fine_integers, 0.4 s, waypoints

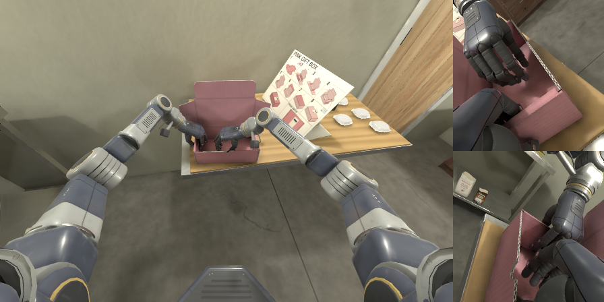R 601 8 812, 4 20 -98, 18 96 21, 26, tips 20 29 125, 21 72 126, 4 68 126, -13 67 122, -27 69 109. L 630 133 798, 0 2 -100, -5 100 2, 3, tips 15 -39 122, 20 -57 125, 3 -58 124, -12 -59 120, -28 -58 109. Base. Head 0 49. Camera 113 0 1365, 66 0 -75, 0 -100 0
60096,761,81172,2917,30873,3248,2630,2044,2871,12482,2116,7191,12642,355,6809,12597,-1261,6748,12199,-2721,6949,10943,62994,13271,79837,-767,31397,255,328,1535,-3912,12248,2025,-5690,12497,343,-5790,12355,-1236,-5860,12033,-2789,-5796,10909,0,0,0,-8,8515

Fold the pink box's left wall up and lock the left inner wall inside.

60108,729,81203,2919,30872,3243,2964,5848,10246,7404,2678,13930,10085,439,15126,10451,-1710,14101,10177,-3862,11613,9178,63039,13345,79736,-811,31450,482,0,1989,-7299,10351,1977,-3346,11352,422,-4902,11956,-1202,-5705,11977,-2663,-5589,10845,2,-1,1,89,8515
